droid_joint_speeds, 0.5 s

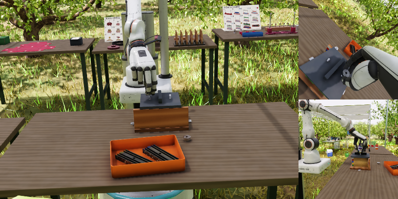R joints -2 -13 131 9 31 -33, 524 69 166, 0 0 -100, 97 26 0, 21, tips 21 45 176, 34 89 179, 9 86 178, -14 60 79, -31 59 72. Torso joints 482. Base. Camera 2033 118 667, -94 -3 -34, -2 100 -5

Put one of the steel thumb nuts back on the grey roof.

[0.00, 0.03, 0.01, 0.04, -0.04, -0.02, 0.95, 0.000, 0.000, 0.000, 0.000, 0.000, 0.000, 0.000, 0.000, 0.000, 0.000, 0.000, 0.000, 0.000, 0.000, 0.000, 0.000, 0.000, 0.000, 0.000]
